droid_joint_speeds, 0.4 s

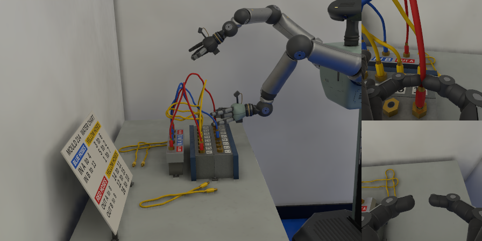R joints 137 30 -122 88 -60 -9 -117, 757 -235 381, 81 -12 -57, -15 -99 1, 17, tips 0 -18 129, 23 103 129, 0 17 131, -23 101 131. L joints 117 2 -142 105 -33 -72 -92, 709 17 162, 99 -14 -7, -14 -99 0, 0, tips 0 10 128, 23 -77 146, 0 -7 131, -23 -78 145. Torso joints 621. Base. Camera 1072 1871 726, -11 -95 -30, -99 13 -5

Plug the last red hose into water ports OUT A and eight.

[0.00, 0.00, 0.00, -0.01, 0.00, 0.00, 0.00, 0.86, 0.000, 0.000, 0.000, 0.000, 0.000, 0.000, 0.000, 0.000, 0.000, 0.000, 0.000, 0.000, -0.05, -0.02, -0.02, -0.01, 0.00, -0.04, 0.01, 1.00, 0.000, 0.000, 0.000, 0.000, 0.000, 0.000, 0.000, 0.000, 0.000, 0.000, 0.000, 0.000, 0.000, 0.000, 0.000, 0.000]
